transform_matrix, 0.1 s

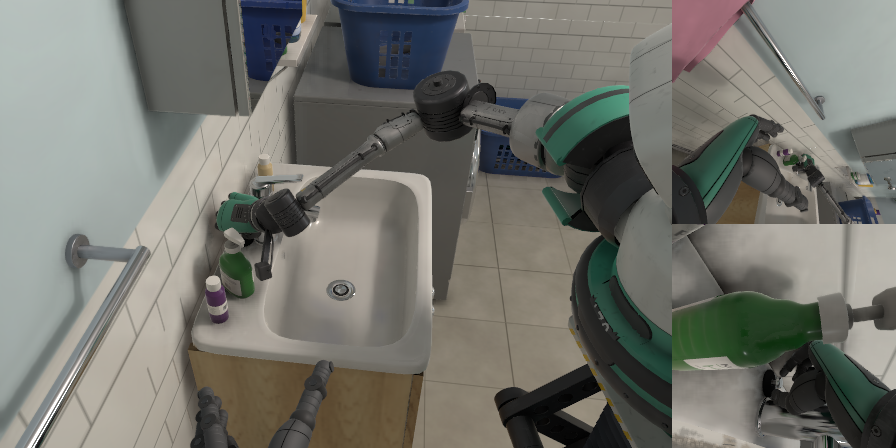R 580 -479 151, -4 -61 -79, 96 -25 14, 11, tips 14 28 125, 15 65 125, 6 43 74, -10 40 66, -22 39 59. L 510 84 427, -7 -100 -4, -93 6 36, 96, tips 15 12 123, 21 -106 124, 4 -106 125, -13 -107 122, -28 -104 102. Camera 472 401 878, -7 -77 -63, -100 9 0
right matrix: 0.289 0.956 -0.044 0.580 0.748 -0.254 -0.614 -0.479 -0.598 0.144 -0.788 0.151; gripper: 0.011; thumb: 0.014 0.028 0.125; index: 0.015 0.065 0.125; middle: 0.006 0.043 0.074; ring: -0.010 0.040 0.066; little: -0.022 0.039 0.059
left matrix: 0.356 -0.932 -0.074 0.510 -0.062 0.056 -0.997 0.084 0.933 0.359 -0.038 0.427; gripper: 0.096; thumb: 0.015 0.012 0.123; index: 0.021 -0.106 0.124; middle: 0.004 -0.106 0.125; ring: -0.013 -0.107 0.122; little: -0.028 -0.104 0.102

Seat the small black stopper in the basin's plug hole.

right matrix: 0.292 0.955 -0.054 0.582 0.736 -0.260 -0.625 -0.486 -0.611 0.143 -0.779 0.146; thumb: 0.015 0.028 0.125; index: 0.015 0.065 0.126; middle: 0.006 0.044 0.075; little: -0.021 0.039 0.059
left matrix: 0.356 -0.932 -0.074 0.509 -0.062 0.056 -0.997 0.084 0.933 0.359 -0.038 0.427
